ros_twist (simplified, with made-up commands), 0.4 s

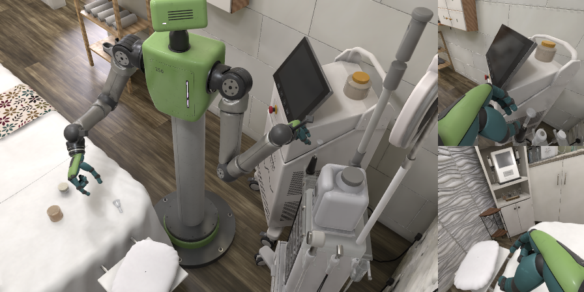R 484 -153 923, 7 77 -64, 100 -9 1, 32, tips 15 14 124, 15 79 125, 6 43 74, -10 40 67, -22 39 60. L 24 523 1067, -31 59 -74, 88 48 1, 18, tips 15 -30 124, 23 -63 125, 7 -63 125, -10 -40 66, -22 -39 59. Camera 1103 603 2124, -63 -26 -74, -41 91 4

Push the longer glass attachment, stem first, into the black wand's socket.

right_twist: {linear: {x: 0.000, y: 0.000, z: 0.000}, angular: {x: 0.00, y: 0.00, z: 0.00}}
right_gripper: {position: 0.033}
right_thumb: {thumb_x: 0.000, thumb_y: 0.000, thumb_z: 0.000}
right_index: {index_x: 0.000, index_y: 0.000, index_z: 0.000}
right_middle: {middle_x: 0.000, middle_y: 0.000, middle_z: 0.000}
right_ring: {ring_x: 0.000, ring_y: 0.000, ring_z: 0.000}
right_little: {little_x: 0.000, little_y: 0.000, little_z: 0.000}
left_twist: {linear: {x: -0.023, y: 0.059, z: 0.011}, angular: {x: 0.00, y: 0.00, z: 0.00}}
left_gripper: {position: 0.018}
left_thumb: {thumb_x: 0.000, thumb_y: 0.000, thumb_z: 0.000}
left_index: {index_x: 0.000, index_y: 0.000, index_z: 0.000}
left_middle: {middle_x: 0.000, middle_y: 0.000, middle_z: 0.000}
left_ring: {ring_x: 0.000, ring_y: 0.000, ring_z: 0.000}
left_little: {little_x: 0.000, little_y: 0.000, little_z: 0.000}
